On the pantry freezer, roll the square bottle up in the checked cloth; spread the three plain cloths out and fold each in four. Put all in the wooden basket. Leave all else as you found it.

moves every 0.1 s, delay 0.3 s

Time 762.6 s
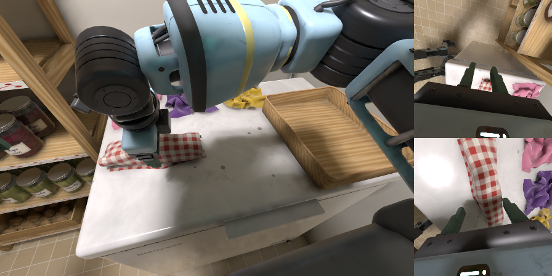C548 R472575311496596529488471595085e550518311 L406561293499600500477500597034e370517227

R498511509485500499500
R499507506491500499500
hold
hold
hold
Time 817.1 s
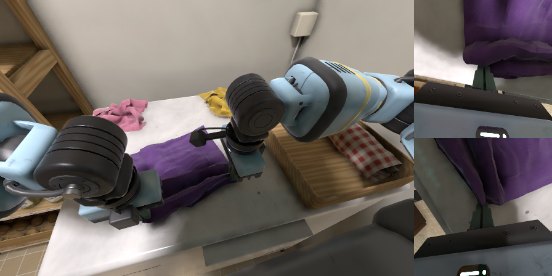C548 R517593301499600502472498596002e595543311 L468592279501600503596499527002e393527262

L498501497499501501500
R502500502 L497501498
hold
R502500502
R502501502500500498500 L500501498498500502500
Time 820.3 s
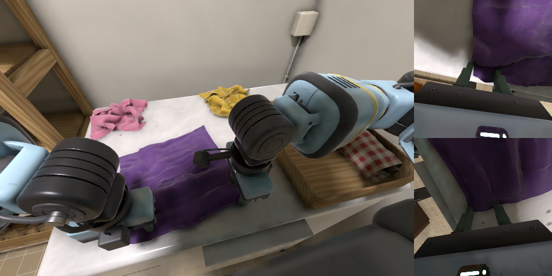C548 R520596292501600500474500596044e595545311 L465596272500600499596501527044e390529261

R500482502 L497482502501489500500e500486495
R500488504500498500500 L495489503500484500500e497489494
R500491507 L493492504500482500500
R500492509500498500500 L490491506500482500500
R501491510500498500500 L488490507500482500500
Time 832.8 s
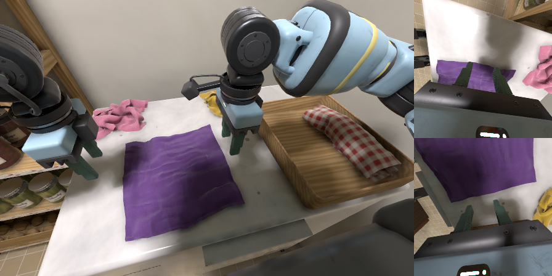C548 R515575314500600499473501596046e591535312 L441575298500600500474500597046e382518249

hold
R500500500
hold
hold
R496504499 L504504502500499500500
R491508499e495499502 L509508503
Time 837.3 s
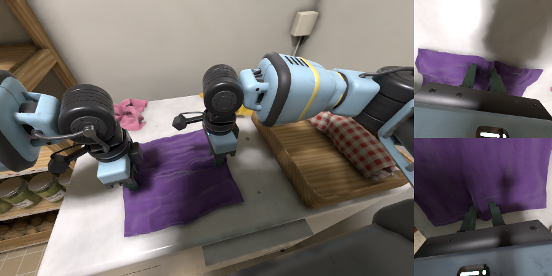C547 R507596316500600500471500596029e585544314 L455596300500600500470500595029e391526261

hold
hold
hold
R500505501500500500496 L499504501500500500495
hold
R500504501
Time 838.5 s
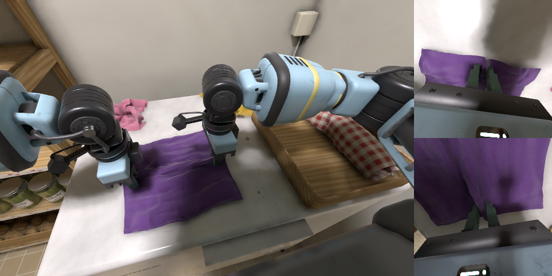C547 R507596316500600500471500596017e584544314 L455596300500600500470500595016e391526261

hold
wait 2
R500505500500500500497 L499504501500500500496
hold
R500504501
hold
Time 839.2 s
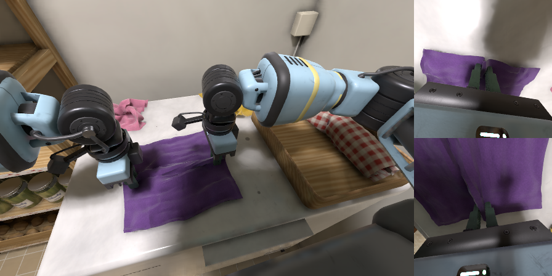C547 R507596316500600500471500596012e584544314 L455596300500600500470500595013e391526261

R500504501500500500497 L500504501500500500497
hold
R500505500500500501505 L500504500500500500504
hold
R501504500499500500495 L500504500499500500495
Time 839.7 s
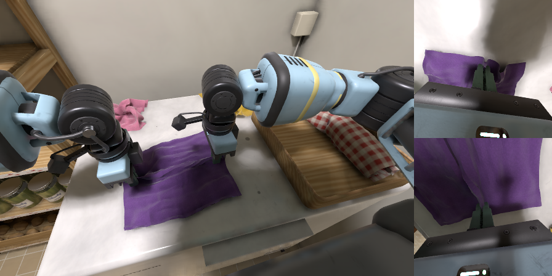C547 R507596316500600501471499596002e584544314 L455596300500600500470500595003e391526261

hold
L500504500500500500500
hold
R500505500
hold
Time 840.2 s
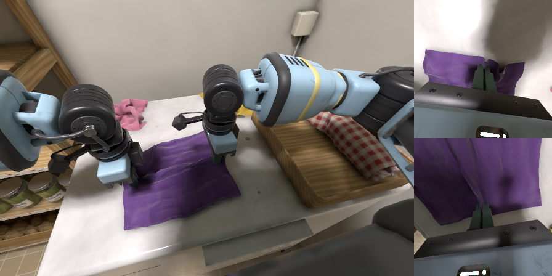C547 R507596316500600500471500596002e585544314 L455596300500600500470500595002e391526261

hold
R500504500
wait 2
R500499500 L500500500
R500493500 L499494500
R500485500 L499486500
R500479500 L500480500
R500478499 L500479500
R500479500 L500479500
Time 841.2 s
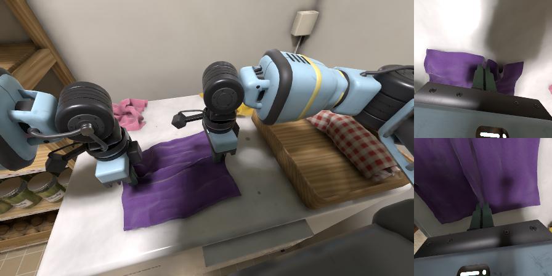C548 R507594315500600500471500596002e585543314 L455594299500600500470500595002e391525260

R500478500 L500479500
R500478500e499485500 L500478500e501487497
R500479500501500500500 L499478501501501500500e501486496
R500478501502500500500 L500479502502501500500
R499478502503500501500 L500479502503500501500
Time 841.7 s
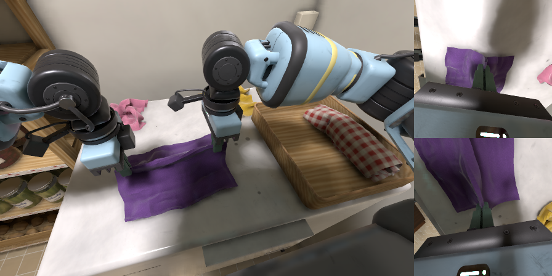C548 R507582315500600500471500596002e584538314 L455582299500600500470500595002e391520259

R499479502504500501500 L499479502504500501500
R500479502504500501500 L499479503504500501500
R499479503505500501500 L499480505505500502500
R498483507508501502500 L498483508508500503500
R498488510511501503500 L497488511512501503500
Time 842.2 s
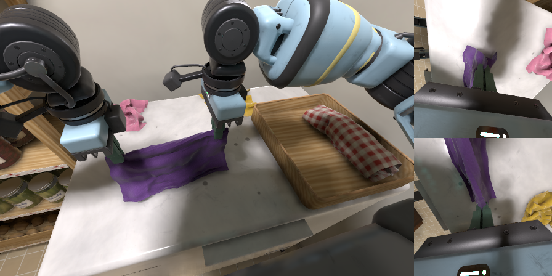C548 R507570316499600506471494595002e584531313 L455571301499600505471494596002e391514256

R497491514514501504500 L496491516514501504500
R495493518515501504500 L495493519514501504500e500493496
R495495520513501504500 L495495520513501504500e500494497
R495497519511501503500 L494496519511501503500e500497498
R496498515508501503500 L496498516508501502500
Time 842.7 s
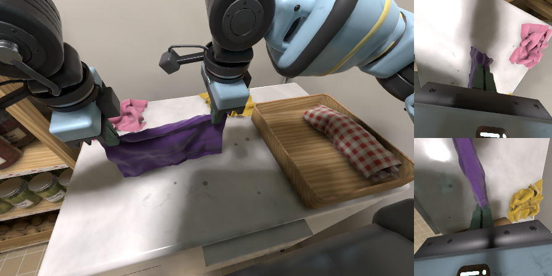C548 R505563322493597525473474593002e585527313 L453563307493597525473474593002e391510254

R497499510506501502500 L497499511506501502500
R499499505 L499500505
R500500502 L500500501501500500500
hold
hold
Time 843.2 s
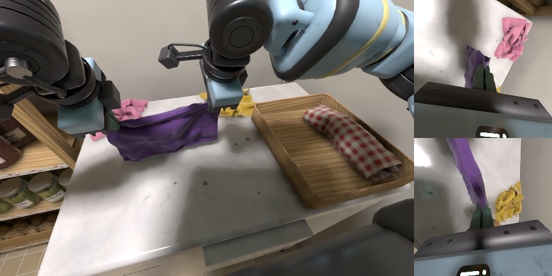C548 R503561329489591540476458588002e585526312 L451561315489591540476458588002e391508253

hold
hold
hold
hold
hold
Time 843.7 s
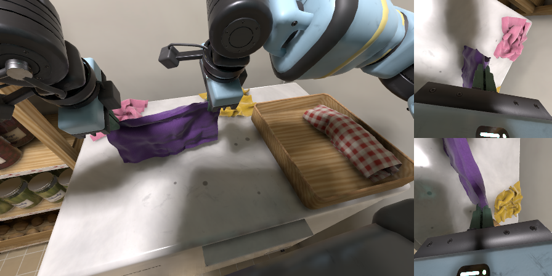C548 R503561330489591540476458588002e585526312 L451561315489591541476458588002e391508253

hold
hold
hold
hold
hold
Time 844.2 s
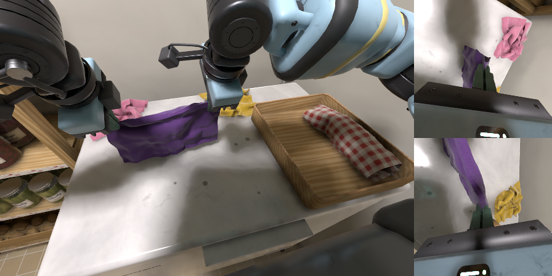C548 R503561330489591540476458588002e585526312 L451561315489591540476458588002e391508253

hold
hold
hold
hold
R501501495501500500500 L501501496
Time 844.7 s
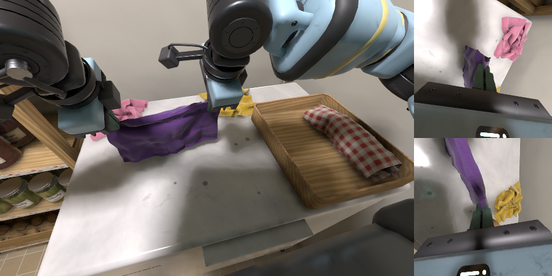C548 R503561330489591540476458588002e585526312 L451561315489591540476458588002e391508253

R502502490 L502502491501500500500
R504503485501500500500 L504503486
R504506482e505499499 L505505483501500501500
R504508482e503499499 L505507482
R505509482e502500499 L505509482
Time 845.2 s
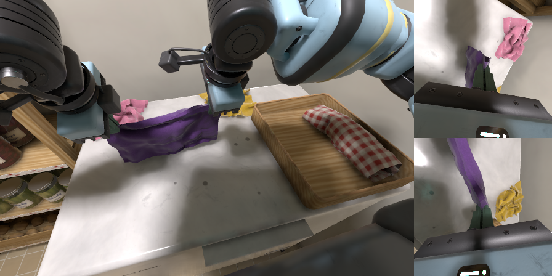C548 R503562328489590541476457587002e586526312 L451562313489591541476458587002e391508253

R505510483 L505510483499500500500
R504511484499499500500 L505511483499500499500
R504513484498499499500 L504513484498500499500
R504514484498500499500 L504514485
R504515485 L504515485498500500500e501500502
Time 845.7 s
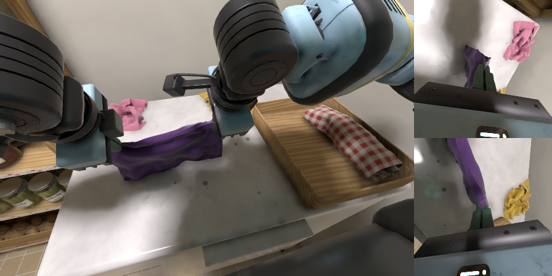C548 R506566317489590542476457587002e588526312 L454566303488590541476457587002e390508252

R504515486498500500500 L504515485498500500500e502501503
R504515486497500499500 L504515486498500499500
R503516486497500499500 L504516487497500499500
R503516487497500499500 L503516487497500499500
R503517487 L503517487497500499500
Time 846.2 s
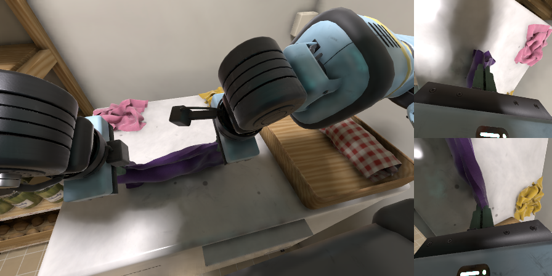C548 R509574309489592538475460588002e588530312 L457574294489592538475460588002e390510253

R503517488498500500500 L503517488497500499500
R503517488497500499500 L503517488497500500500
R503518489497500499500 L504517488498500500500
R503517489497500499500 L504517488498500499500e503506505
R503516489497500499500 L503516490497500499500
